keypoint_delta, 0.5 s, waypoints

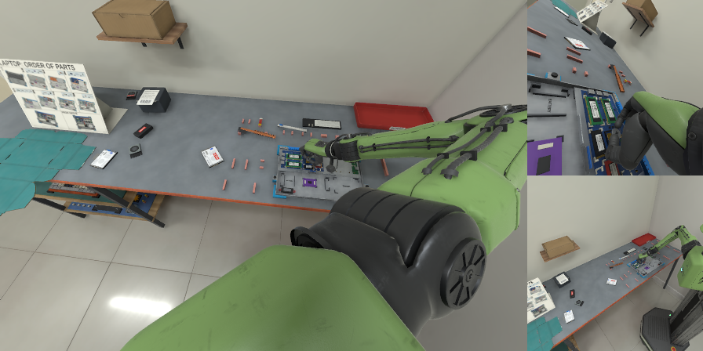R 187 620 451, -4 99 13, -67 -12 73, 5, tips 18 31 107, 18 60 108, 6 43 71, -10 41 63. Base. Camera 643, 0 86 52, 100 0 0

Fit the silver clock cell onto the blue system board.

R500509500498500503504501497t499501499i500498499m500500500r500500500 B500500500
